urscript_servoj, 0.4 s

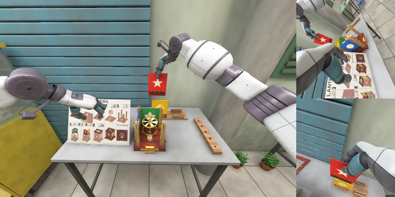R joints 118 29 -61 76 66 -77 50, 945 -70 394, 1 33 -94, 100 -2 0, 0, tips 21 48 153, 34 68 154, 9 67 155. L joints 105 77 -62 125 88 -59 -27, 641 287 271, 37 14 -92, -36 93 0, 50, tips 21 -23 153, 34 -93 155, 9 -94 155. Torso joints 390. Base. Head 0 29. Camera 242 0 588, 88 0 -48, 0 -100 0
servoj([2.0586, 0.5025, -1.0682, 1.3237, 1.1487, -1.3458, 0.8778]) # right
rq_move(255) # right
set_thumb([0.021, 0.048, 0.153]) # right
set_index([0.034, 0.068, 0.154]) # right
set_middle([0.009, 0.067, 0.155]) # right
servoj([1.8284, 1.3378, -1.0899, 2.1896, 1.5403, -1.0332, -0.4778]) # left
rq_move(147) # left
set_thumb([0.021, -0.023, 0.153]) # left
set_index([0.034, -0.093, 0.155]) # left
set_middle([0.009, -0.094, 0.155]) # left
set_torso([0.390])
set_base([0.000, 0.000, 0.0000])
set_head([0.0013, 0.4984])

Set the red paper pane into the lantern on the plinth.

servoj([2.0915, 0.5605, -1.0555, 1.5555, 1.1795, -1.4610, 1.0413]) # right
set_thumb([0.022, 0.059, 0.149]) # right
set_index([0.033, 0.063, 0.153]) # right
set_middle([0.009, 0.060, 0.151]) # right
servoj([1.8258, 1.3372, -1.0922, 2.1896, 1.5371, -1.0318, -0.4770]) # left
set_thumb([0.022, -0.022, 0.154]) # left
set_torso([0.392])
set_base([0.000, 0.000, 0.0001])
